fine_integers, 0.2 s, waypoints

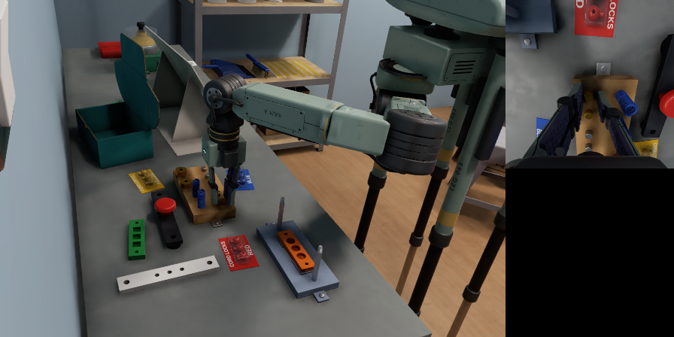R 662 -3 52, 0 0 -100, 100 2 0, 22. Base. Camera 920 764 611, -34 -79 -51, -93 35 7
66160,-258,5164,21953,22463,-48,2165,0,0,0

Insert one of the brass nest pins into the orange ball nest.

66142,-300,4862,21945,22450,-42,2168,-9,4,0
